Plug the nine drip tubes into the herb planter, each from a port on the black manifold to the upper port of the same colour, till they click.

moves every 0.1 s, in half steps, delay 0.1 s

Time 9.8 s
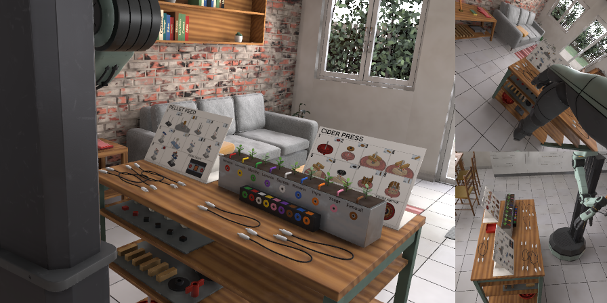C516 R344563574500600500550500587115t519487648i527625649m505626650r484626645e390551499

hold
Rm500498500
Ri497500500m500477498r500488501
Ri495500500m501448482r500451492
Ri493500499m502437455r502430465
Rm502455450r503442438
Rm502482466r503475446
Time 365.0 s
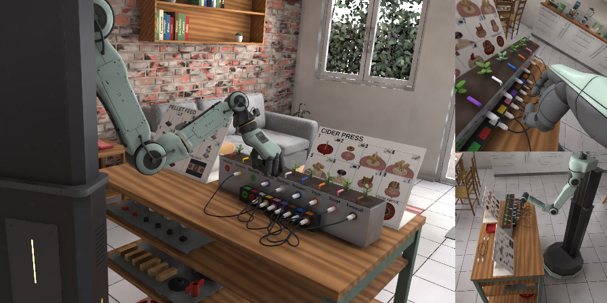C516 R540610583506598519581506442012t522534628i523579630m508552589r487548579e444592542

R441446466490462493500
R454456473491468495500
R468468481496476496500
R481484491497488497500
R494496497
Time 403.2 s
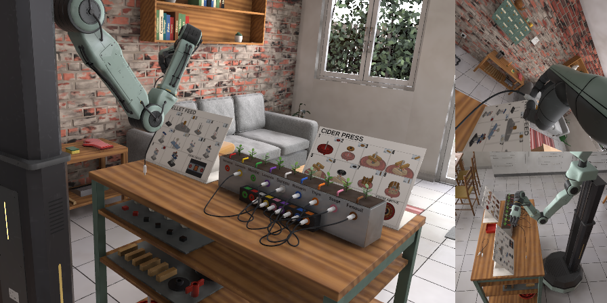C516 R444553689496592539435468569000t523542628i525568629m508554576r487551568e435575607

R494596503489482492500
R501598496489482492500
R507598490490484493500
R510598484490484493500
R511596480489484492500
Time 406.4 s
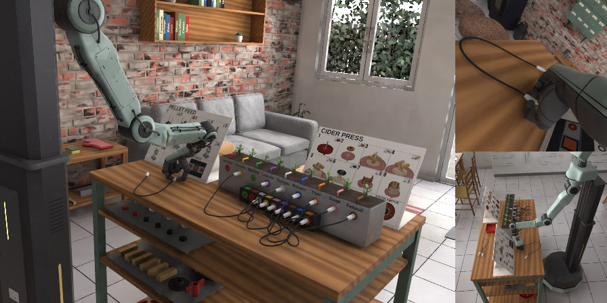C516 R456654667500600500407500536000t523542628i525568629m508554576r487551568e430581598

hold
Rt502510496i502489493
Rt500502499i500498499
Rt500499500i500501500
hold
Rt500499500i500501500
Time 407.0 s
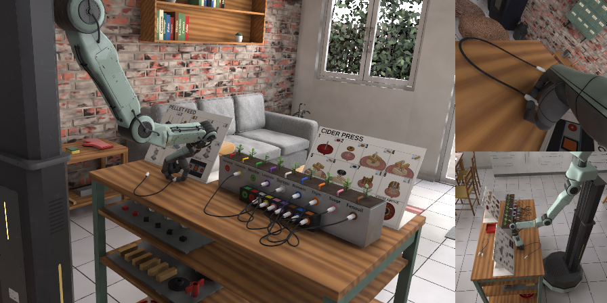C516 R456654667500600500407500536002t522540629i524569630m508554576r487551568e430581598

hold
Rt501496500i500504499
Rt501492501i499509500m500499506r500498505
Rt500494500m500499507r500499506
Rt499498500i499504501m500500507r500499506
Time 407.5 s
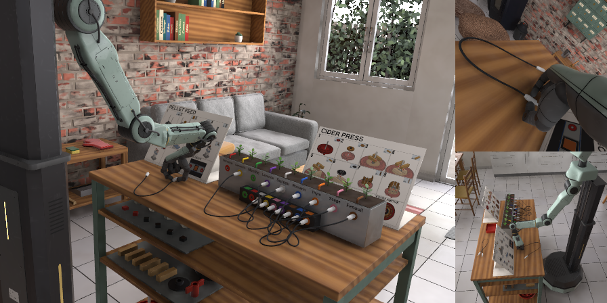C516 R456654667500600500407500536011t523534629i524576630m508553579r487550571e430581598

Rm500500507r500499506
Rm500500506r500499505
R500492500r500499504
R500476500m500500502
R500462500500506500500
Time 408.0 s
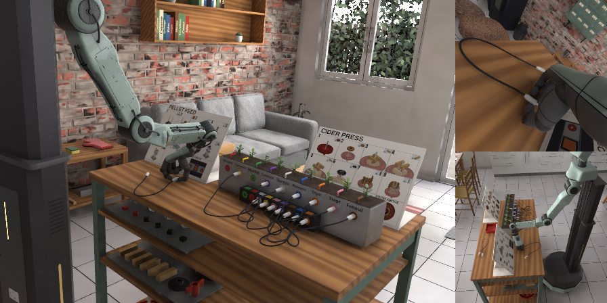C516 R456653667500600501407500536012t522534629i523578630m508553588r487549579e430582598

R500460497499522501500
R498468496497536503500
R497480494497546503500
R498488493496552504500
R498492493496554504500
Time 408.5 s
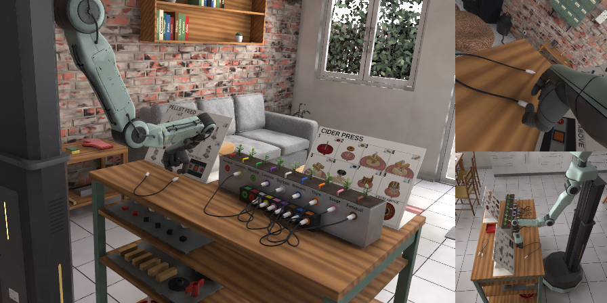C516 R456644666498600499421499562012t522534629i523578630m508552589r487548579e424586589

R497496494497554503500
R497500494499552504500
R498500493499552504500
R498502493499552504500
R498502493499552504500
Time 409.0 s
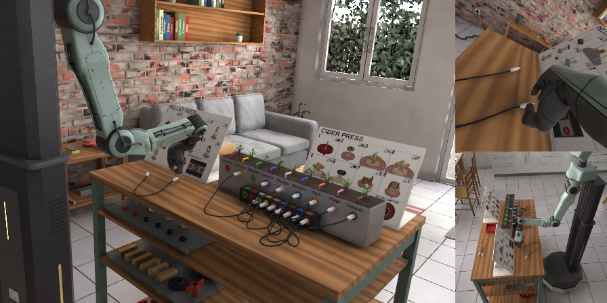C516 R456643664493600498463499593012t522534629i523578630m508552589r487548579e414591578

R498502493500552506500
R496502493500552506500
R496500493500554503500
R496500493500554503500
R496500493502552504500
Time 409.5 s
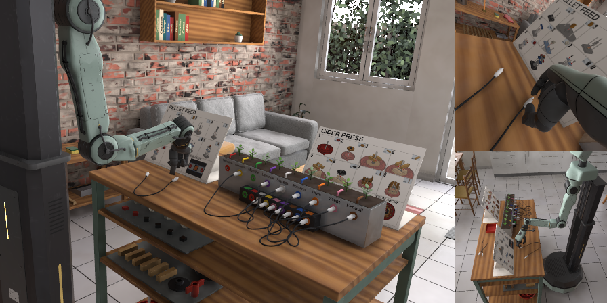C516 R455643663487599503514499599012t522534629i523578630m508552589r487548579e402593567

R496498493503552503500
R496498493503552503500
R494500492502552504500
R496500493503552503500
R494498494503550503500
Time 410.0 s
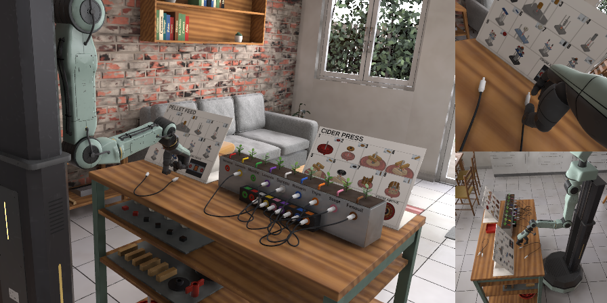C516 R454643661487598511560499580012t522534629i523578630m508552589r487548579e395593558

R494498494503548503500
R494500494503548503500
R496500496503548503500
R496500496504548501500
R494500494504550501500
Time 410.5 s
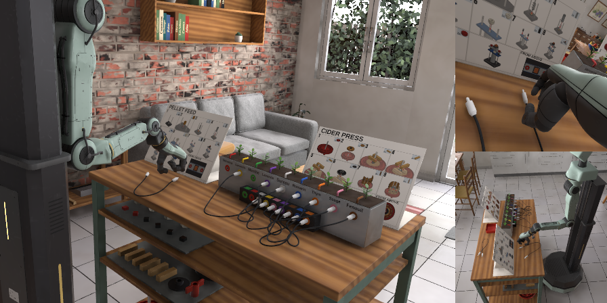C516 R453643660491598520590499543012t522534629i523578630m508552589r487548579e394593554

R494500494504552501500
R494500497504554501500
R494500497504554501500
R494500497504552501500
R496500499504550501500
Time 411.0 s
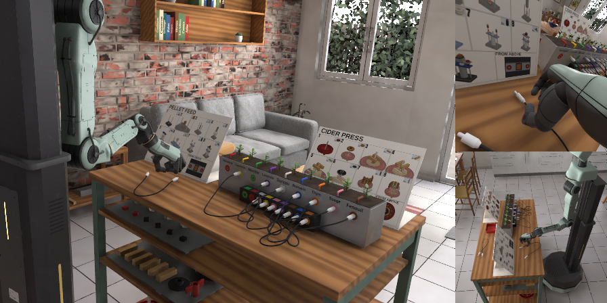C516 R451642658503596527600499494012t522534629i523578630m508552589r487548579e397594559

R496500499501542501500
R496500499501534501500
R499502499501524501500
R500500500500514500500
R499500499499508501500
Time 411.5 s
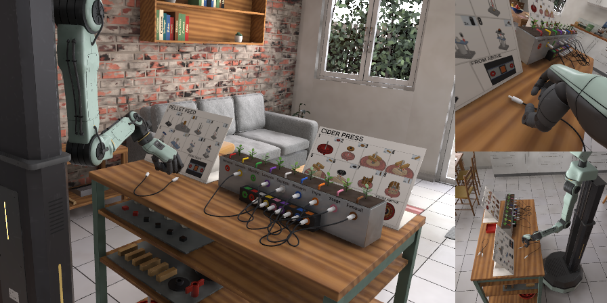C516 R451642658512595528592500462012t522534629i523578630m508552589r487548579e398594566

hold
hold
R507508510500502500500
R513518518500504500500
R519528526500506500500
